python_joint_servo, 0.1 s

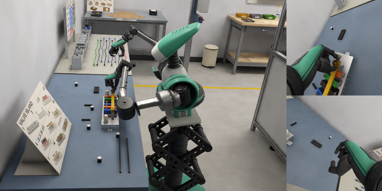R joints 116 105 -72 123 94 -86 19, 379 -418 225, 0 2 -100, 100 0 0, 16, tips 17 25 106, 17 68 108, 7 44 74, -10 40 66, -21 39 59. L joints 85 13 -69 114 53 -89 51, 403 -127 108, 0 0 -100, -76 65 0, 4, tips 0 -31 125, 29 -56 126, 7 -44 70, -10 -42 62, -21 -41 57. Torso joints 213. Base. Camera 421 1564 897, -11 -89 -44, -99 9 7
right.servo_j([2.031, 1.838, -1.260, 2.143, 1.643, -1.494, 0.327])
right.gripper.move(0.016)
right.move_thumb(0.017, 0.025, 0.106)
right.move_index(0.017, 0.068, 0.108)
right.move_middle(0.007, 0.044, 0.074)
right.move_ring(-0.010, 0.040, 0.066)
right.move_little(-0.021, 0.039, 0.059)
left.servo_j([1.479, 0.224, -1.206, 1.985, 0.926, -1.560, 0.888])
left.gripper.move(0.004)
left.move_thumb(0.000, -0.031, 0.125)
left.move_index(0.029, -0.056, 0.126)
left.move_middle(0.007, -0.044, 0.070)
left.move_ring(-0.010, -0.042, 0.062)
left.move_little(-0.021, -0.041, 0.057)
torso.move(0.213)
base.move(0.000, 0.000, 0.000)

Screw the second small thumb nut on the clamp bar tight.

right.move_middle(0.007, 0.044, 0.073)
left.servo_j([1.479, 0.223, -1.207, 1.984, 0.925, -1.558, 0.887])
left.gripper.move(0.008)
left.move_thumb(-0.002, -0.029, 0.125)
left.move_index(0.032, -0.062, 0.127)
left.move_little(-0.021, -0.041, 0.056)
